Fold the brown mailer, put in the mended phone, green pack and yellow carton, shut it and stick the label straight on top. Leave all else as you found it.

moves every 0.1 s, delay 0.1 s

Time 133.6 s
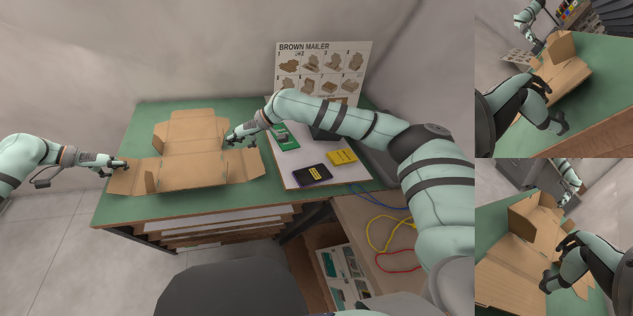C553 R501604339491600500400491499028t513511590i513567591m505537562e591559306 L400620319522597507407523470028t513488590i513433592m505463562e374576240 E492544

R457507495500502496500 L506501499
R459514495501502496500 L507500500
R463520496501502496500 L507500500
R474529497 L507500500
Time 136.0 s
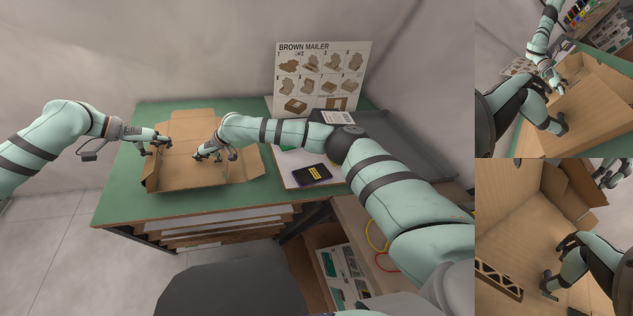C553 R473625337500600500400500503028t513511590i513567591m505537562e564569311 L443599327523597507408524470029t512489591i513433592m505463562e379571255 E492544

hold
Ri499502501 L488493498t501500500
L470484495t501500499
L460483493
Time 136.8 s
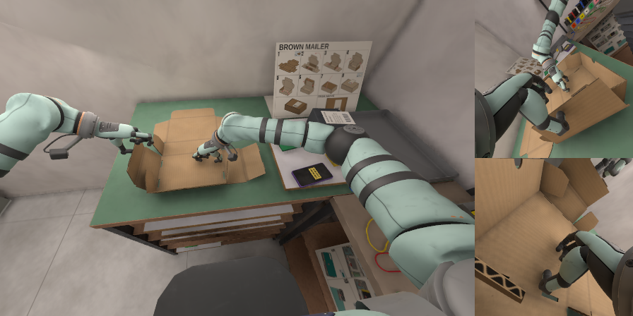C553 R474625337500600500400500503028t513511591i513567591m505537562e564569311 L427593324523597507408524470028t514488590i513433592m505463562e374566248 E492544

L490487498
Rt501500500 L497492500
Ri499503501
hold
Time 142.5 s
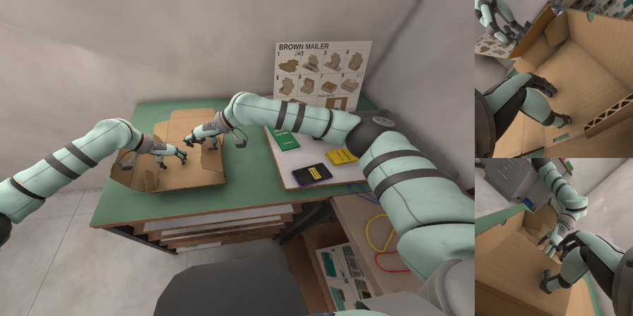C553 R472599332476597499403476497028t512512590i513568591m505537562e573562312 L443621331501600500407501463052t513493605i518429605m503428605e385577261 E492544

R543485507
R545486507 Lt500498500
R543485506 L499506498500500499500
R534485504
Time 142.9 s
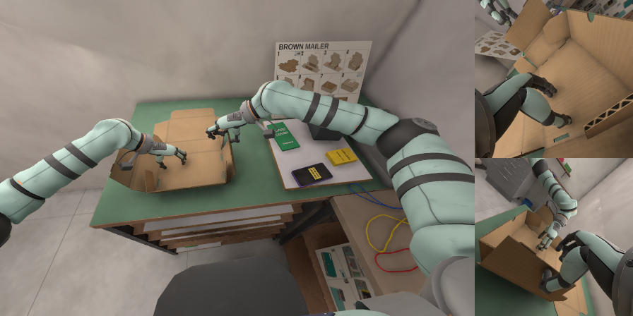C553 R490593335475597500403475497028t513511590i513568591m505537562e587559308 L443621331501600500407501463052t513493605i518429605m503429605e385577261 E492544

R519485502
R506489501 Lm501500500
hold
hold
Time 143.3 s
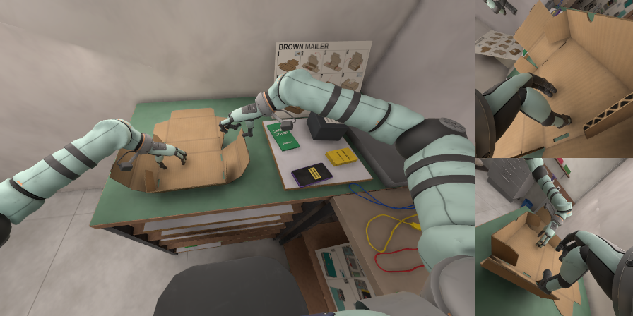C553 R498588337475597499403475497028t513511590i513568591m505537562e594556305 L443621331501600500407501462052t513493604i518429605m503428605e384577261 E492544

R500499500
hold
Rt500500501i500501502m500500501 Lt499498500
Rt501497505i500505507m500500508
Rt503490511i501512512m499509526
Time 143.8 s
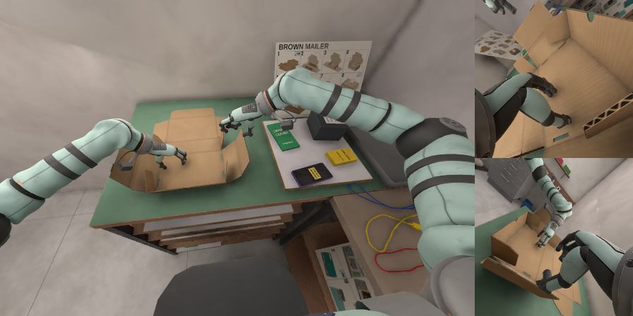C553 R498588337476597499403476497029t513511591i513568592m505537562e594556305 L443622331501600500407501462052t513493604i518429605m504428605e385577261 E492544

Rt499484512i503515511m498534539
Rt498483507i504514505m499545533
Rt498488502i504508501m500541516
Rm500524502
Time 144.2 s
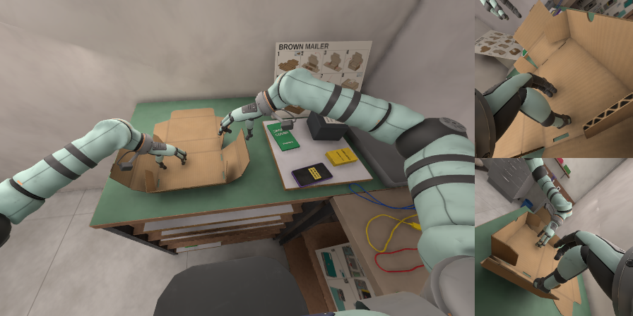C553 R498588337476597499403476497067t513495604i516586605m503565603e594556305 L443622331501600500407501462052t513493604i518429605m504428605e385577261 E492544

Rm500511499
Lm500500501
hold
Re497511500
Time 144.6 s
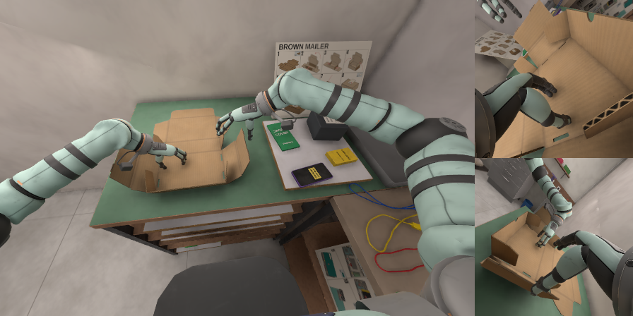C553 R498588337476597499403476497080t513490603i518588605m503589605e594556305 L443622331501600500407501462052t513493604i518429605m504428605e385577261 E492544

Re495520499
Re495519499
hold
hold
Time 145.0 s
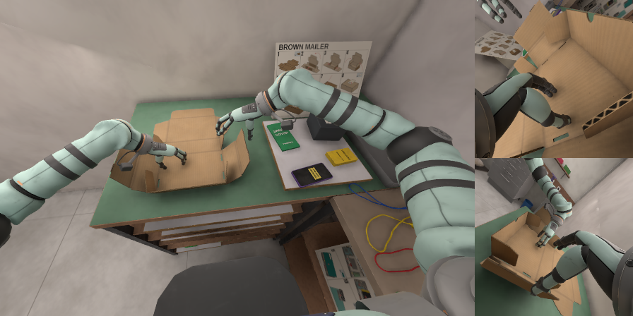C553 R498588337476597499403476497080t513490603i518588605m503589605e593562304 L443622331501600500407501462052t513493604i518429605m503428605e385577261 E492544

hold
R499498503t500508502i500496501m500497500 L500502499t499502501i500496500m500496500
R498498507500499499500t500509502i500495501m500496500 L500497498t499509501i500491500m500489500
R497497512500499498500t500508501i500497500m500495500 L504490497t499511500m500488500
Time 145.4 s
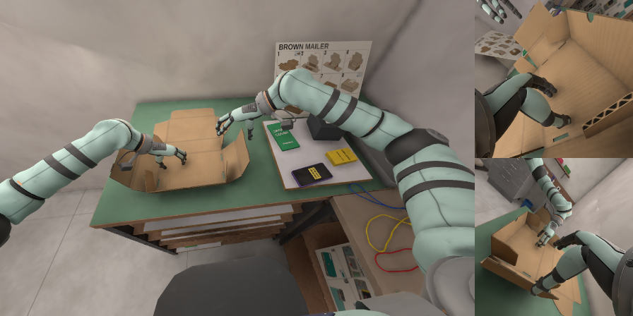C553 R498588337476597499403476497080t513490603i518587605m503589605e593563305 L443622331501600500407501462052t513493604i518428605m503428605e385577261 E492544

R497496514500499498500i500501499m500495500 L508485496501501499500t500509499m500494500
R497496514501498498500t500502500m500495500 L514488494t501503499m500500499
R497497514501498498500t500503500m500495500 L518494492500501500500t501500500m500502500
R495499515500499498500i500508498m500495500 L520497492m500501500
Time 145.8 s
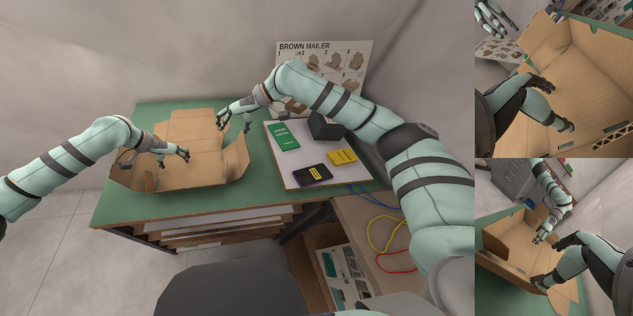C553 R497587343479598499402479495069t513499605i518579607m504582605e588561307 L447617329502600501407502463071t512503604i518420605m503418605e385575261 E492544

R494502515500499498500t500503500m500495500 L520498493
R492503514501499498500t500503499m500495500 L520498493500501500500
R491505512501499497500m500495500 L520499492
R491507510501499497500t500503500m500495500 L520499492
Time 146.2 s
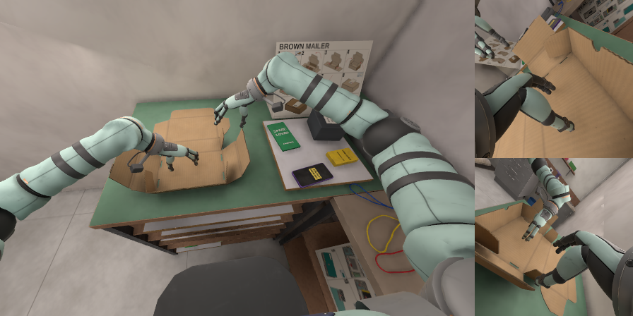C553 R494588350481598498402481492066t513503605i518587605m504576605e580560310 L456617326501600500407501464070t513502605i518420605m503419605e387576263 E492544

R491508508501499498500t500505500m500495500 L519498492
R491510507501499498500t500506500m500495500 L518499493500501500500
R492512506500499498500m500495500 L517500494
R494513504500499497500t500504500m500495500 L513504495
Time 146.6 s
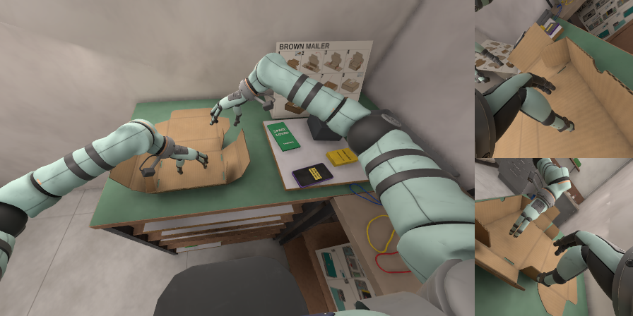C553 R490592354485599498402485490058t513508604i518587605m504570605e572561311 L464617323501600500406501465070t513502605i518420605m503419605e389577266 E492544

R495514501501500497500t500504500m500495500 L508508496
R496515499501500498500t500504500m500495500 L505509497
R497516499501500498500m500495500 L502508498
R498516498501500497500t499503500m500495500 L500507499
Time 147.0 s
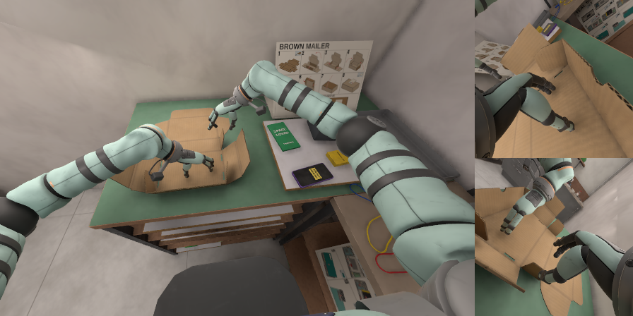C553 R487599355489599499401489489050t513513604i518587605m504564605e568563312 L468620322501600500406501465070t513502605i518420605m503419605e392580266 E492544

R498515498500501497500m500495500 L500506499
R498516498500501497500t500503500m500495500 L500506499t500499500
R498515499t500503500m500495500 L499508500
R498509499500500498500m500495500 L499510501
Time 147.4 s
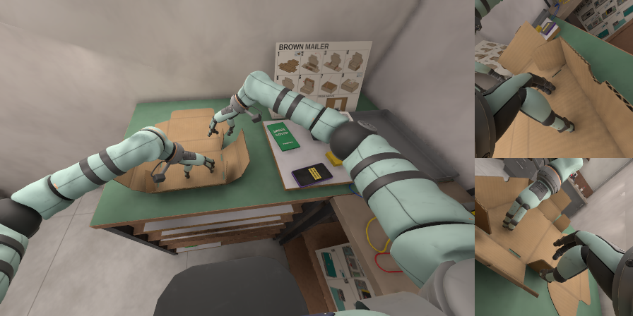C553 R486607356494600499401494490044t513515604i518587605m504557605e565566312 L468622323501600501406501465071t512503605i518420605m503420605e392581267 E492544

R498502499t500503500m500495500 L498513502t500497500
R497499500m500494500 L498513502m500498501
R497499501500500499500t500503500m500494500
R498500501500500498500t500503500m500494500 Lt499494501m499497502
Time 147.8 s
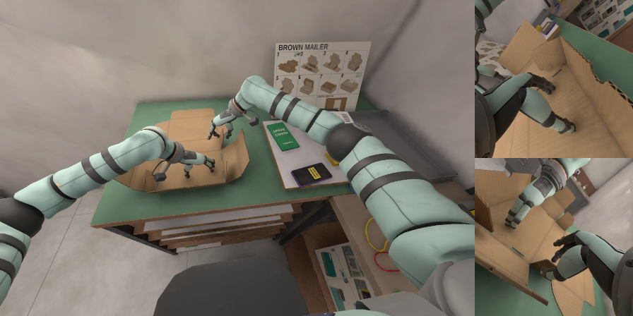C553 R485609356495600499401495490038t513519604i518587605m504551606e563567313 L468622324501600501406501466072t514505604i518420605m504421604e392581268 E492544

R498500501t500503500m500494500
R498499500500500499500t500503500m500495499 Lt498493501m498496502
Rt500503500
R498498500500500499500t500503500m500498500 Lt497492501i500499500m497495502
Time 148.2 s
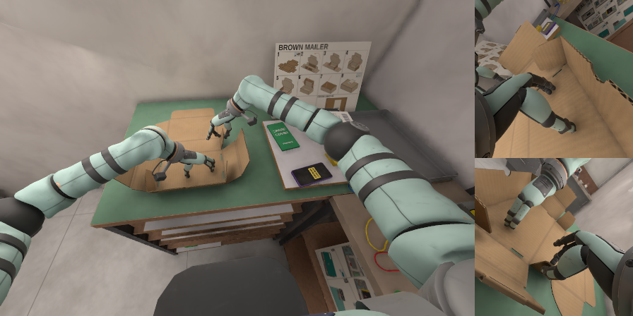C553 R484609356498600499401497490031t513522604i518587605m504544606e562566313 L468622324501600501406502466072t514505604i518420605m505421604e392581268 E492544

Rt500503500
R498499501500500499500t500503500 Lt497491501
R498499500500500498500t500503500 Lt497491501m497494502
R498499498t500504500 Lt497490501i500501500
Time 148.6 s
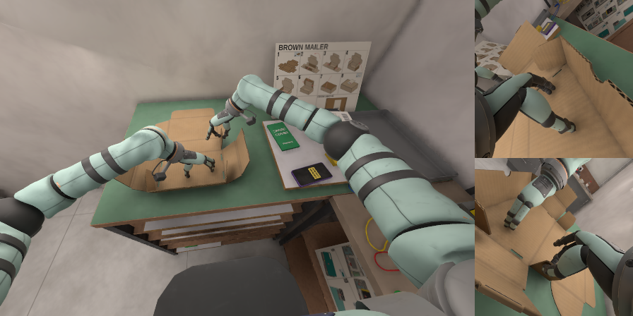C553 R484609355499600500401499490027t513525605i518587605m504542606e561566313 L468622324502600501406502466072t514505604i518419605m504421604e392581269 E492544

R499499495 Lm496494502
R501499492t500502500 Lt496490501
R502499489t501508497i500493502m500496498 Lt496489501m496494502
R502500485t502518492i500486503m500492495 L499513502499500500500m496494502
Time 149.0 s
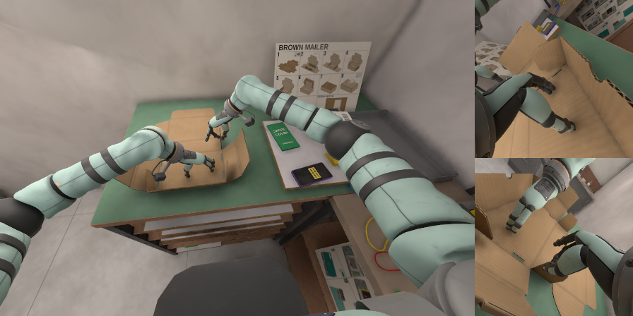C553 R484608353500600500400500490025t512527605i518587605m504542606e563565313 L468622324502600501406502466071t514504604i518420605m504420605e392581268 E492544

R503502483t503525488i499480503m500491495 Lt496489502
R504506482t502518491 Lt496488502
R504508483t498485506i500510497m500506503 L499514502m496493502
R502506490t498482509i501512497 Lm496493501
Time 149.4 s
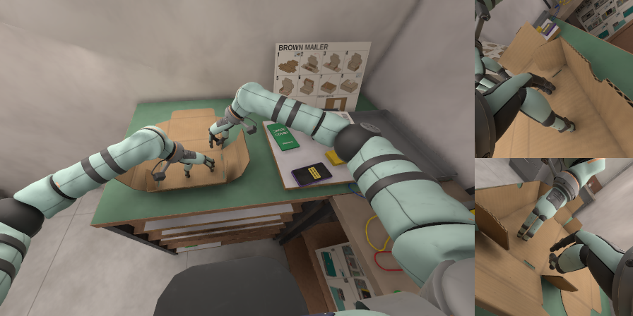C553 R485610345500600500400500490000t515550595i517568608m504533601e569567313 L468622324502600501406502466071t514503605i518420605m504420606e392581269 E492544

Rt498486508 Lt495488501
Rt499496503i500500499 Lt497494501i500501500m498497500
R500500502t499502501i500496500 L500500502500500500500t499493501i500504501m499501500
Rt500504500i500496500 Lt499490501i500506501m500502500
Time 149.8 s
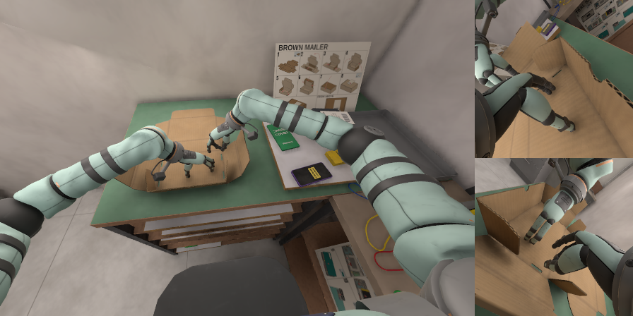C553 R485611342500600500400500490015t513533604i518579605m503541605e571568312 L468622324502600501406502466070t513503605i518420605m504420605e392581269 E492544

Ri500496500
Ri500496500
Ri500496500 Lm500502500
R501499498i500496500 Lt499502499i500494499m500498500
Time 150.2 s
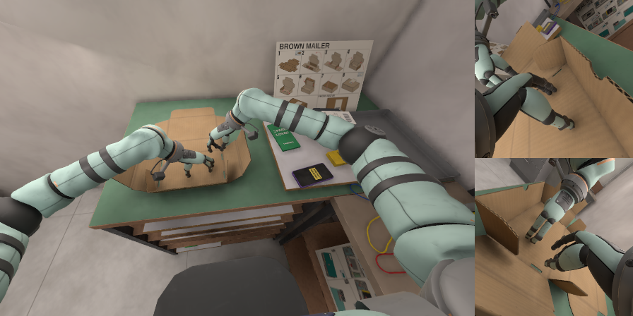C553 R485611341500600500401500490009t513536605i517574605m503542605e572567310 L468621323502600500406502466063t514500605i518426606m504422605e392580267 E492544

R501509492i500496500 L500506499t500504499m500497500
R502521483i500496500 L499513498t500505499
R502524484501500500500i500495500 L498515497
R501519493i500495500 L497515498t501504500
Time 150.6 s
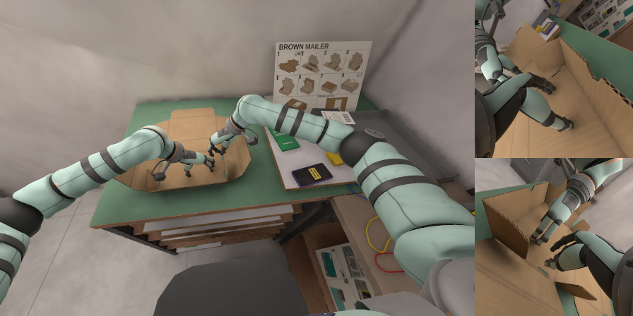C553 R486616338500600500400500490007t513536605i517569605m503542605e573570309 L468622324501600501406502466068t512501604i518420605m503420605e392581267 E492544

R499514499i500495500
R498511501i500495500 Lm501498501
R498506501i500495500 L496515498t502504499
R499508500i500494500 Lm501497501
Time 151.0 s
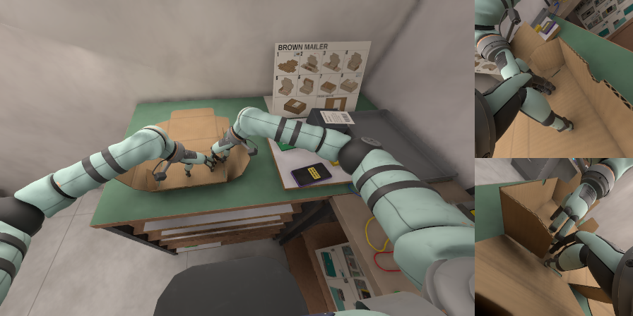C553 R486622337500600501400500490004t513536605i517563605m503542605e573574309 L468622324500600501406501466068t512501605i518420605m503421605e392581269 E492544

R499508501i500494500 Lt503504499
Ri500494500
Ri500493500 Lm502497501
Ri500492499 Lt504505500m502497501
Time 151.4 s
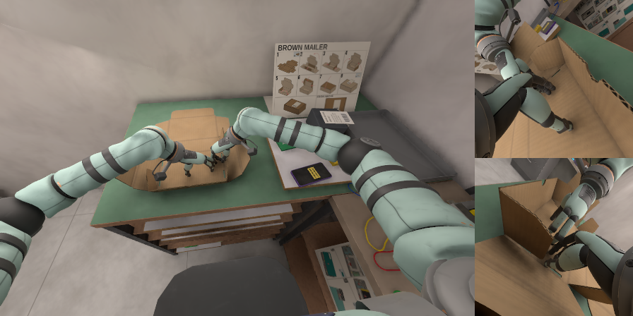C553 R485622337499600501400499490004t513534605i517560606m503542605e573575309 L468622325501600501406501466068t511501604i518420605m503420605e392581269 E492544

Rt500500499i500488499m500504500 Lm502496501
R501502501t500490499i501491499m500510500 L497514498
R502493500t500484498i501497498m500512500 L497512498t504506500
R503477503500499501500t500481500i501506499m500513500 Lm501496502
R504460508500499505500t500483500i500512499m500514500 L498512497
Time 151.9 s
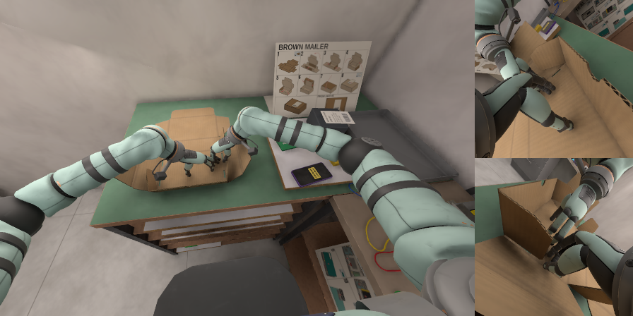C553 R486621336500600500400500490011t513528604i518553605m503550605e574574309 L468622324501600501406501466068t513500605i518420605m504420605e392580269 E492544

R504458516500499505500t500492500i500509500 Lt503507499
R502463525499499504500
R501470533499500503500 Lm500494501
R500476538500500503500t500501500
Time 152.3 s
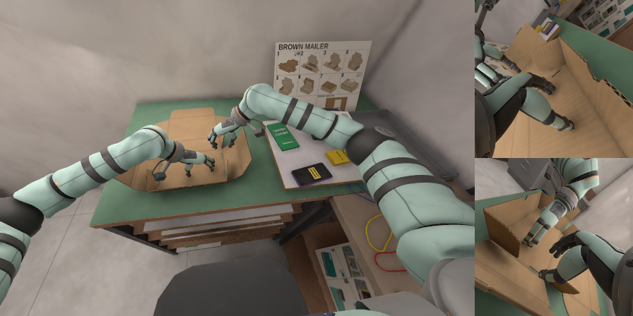C553 R487604343493600500401493489038t513513604i518564605m503564605e574567311 L468622324501600501406502466068t512501605i518420605m504421606e392581268 E492544

R497496532500500501500 Lm500493500
R494520521501500497500m500499500
R494528511501500496500t500505500i499496500m500495500
R496521504501501497500 Lm500493500
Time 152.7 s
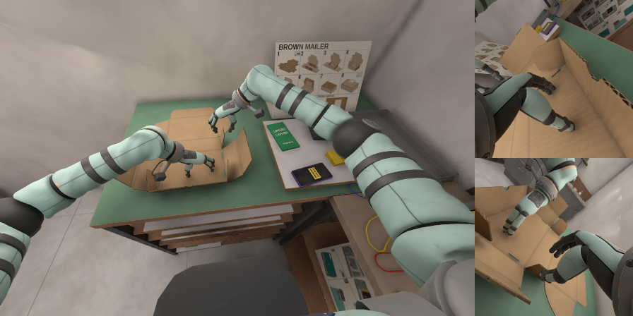C553 R487601356491600499401491488037t513514604i518564605m503564605e565565313 L468622324502600501406502466070t513503605i518420605m504420605e392581268 E492544

R497513500501501498500i500496500m500495500
R498507499t500503500i500496500m500495500 Lt502505498
R498504499t500503500i500496500m500495500 Lt502504498m500492501
R498502499500500499500i500496500m500495500
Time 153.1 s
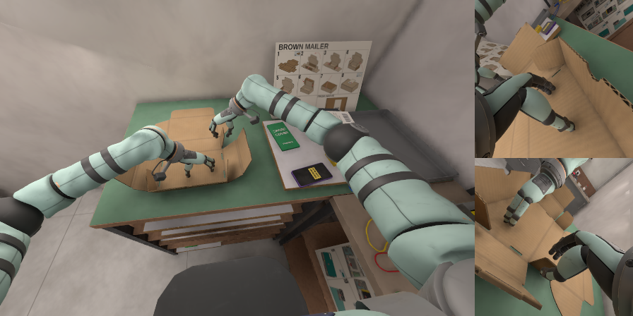C553 R485609357495600500401495489027t513519604i518559605m503558605e562567312 L468622324501600501406501466070t513503605i518420605m503420605e392581268 E492544

R498500500t499503500i500496500m500495500
R498499500500500499500t499503500i500496500m500495500
R498500499500500499500t500503500i500496500m500495500 Lt503503500
R498500499500500498500t500503500i500496500m500495500
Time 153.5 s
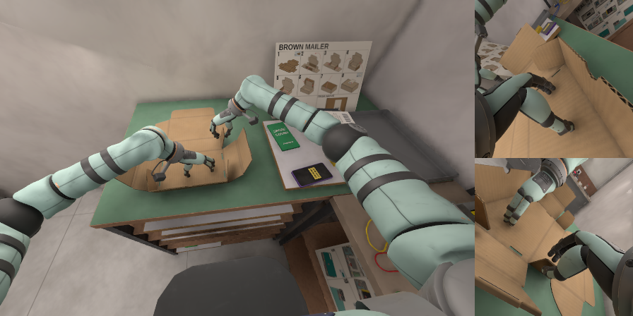C553 R485610357496600500401496489018t513522604i518554605m503552605e561567312 L468622324502600502406502466071t513503603i518420605m503419605e392581268 E492544

Rt500503500i500496500m500495500
R499499500500500499500t500504500i500496500m500495500
R499499500500500499500t500504500i500496500m500495500 Lt502502500
R498499500500500499500t500504500i500496500 Lt502501501
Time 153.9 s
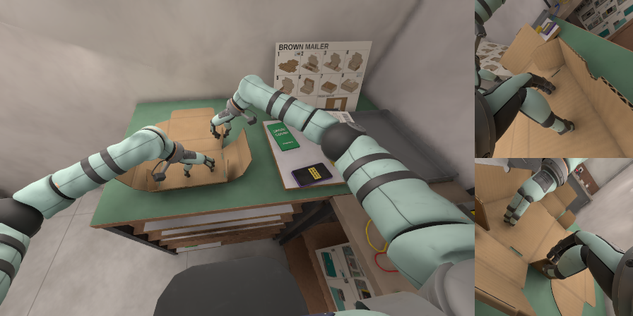C553 R484610357498600500401498489010t513525604i518549605m503545605e560567312 L468622324502600501406502466071t513503604i518420605m503420605e392581268 E492544

R498500500500500499500t500504500i500496500 Lt502500501
R499500500500500499500t500502500i500495500 Lm501492500
R499499498500500499500i500497500m500499499 Lt502500500
R499499496t501512496i499494497m500495497
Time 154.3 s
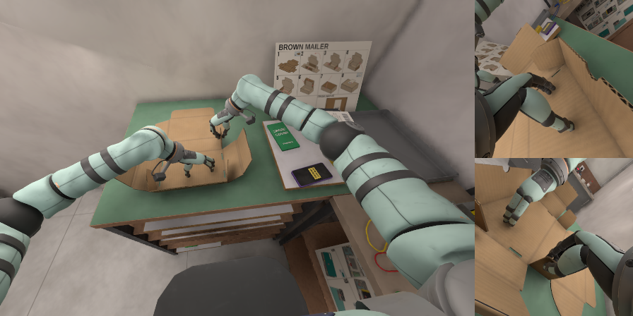C553 R484610357499600500401499489003t513528604i518545605m503543606e559566313 L468622324502600501406502466070t513502604i518420605m503419605e392581268 E492544

R500498493t503522491i499489493m501492495
R501497490t504526488i499486492m501490495 Lt502500500
R501498492t504524489i499487493m501490495 Lt502499501
R500498496m501489494 Lm500494501
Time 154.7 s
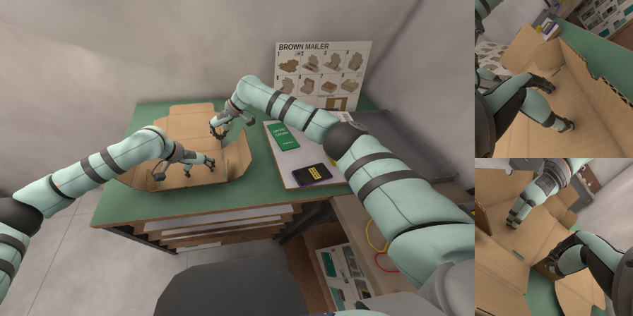C553 R484610354500600501401500489000t512532604i517541604m503542605e562566312 L468622324501600501406502466071t513502604i518420605m504418605e392581268 E492544

hold
Rt505524488 Lm499496501
hold
R500499496
R502499493 Lm499497500
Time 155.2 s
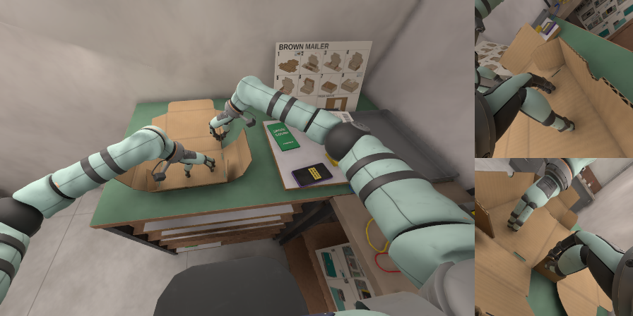C553 R484609353500600501401500489000t512532603i518541604m502542605e563566312 L468622324501600501406502466071t513502605i518420605m504417605e392580267 E492544

R502499490 Lt501498500
R502500488 Lm499498500
R501500490
Lm498499501
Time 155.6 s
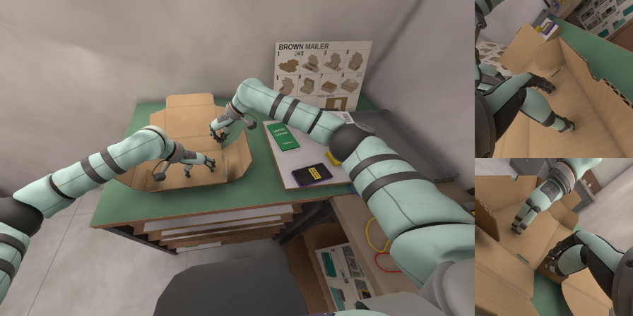C553 R485609350500600501401500489000t511532603i518541604m502542605e566567312 L468622323501600501406501466072t513503604i518420605m504417605e392580268 E492544

hold
hold
R500501493t507524488i498487493 L497513500t501497501m498500502
R501502489 L497513501
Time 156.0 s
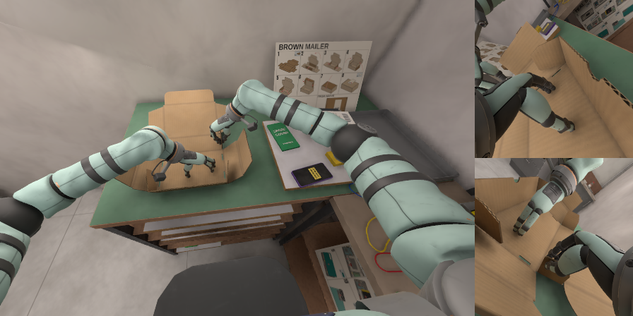C553 R485610349500600501401500489000t511532603i518541604m502542604e566567312 L468622323501600501406501466072t513503604i518420605m504417605e392581268 E492544

R502503487e508500499 Lt500496501m497500502
R502505487 Lm497501501
R501506487 L497514500m496501501
R501508487
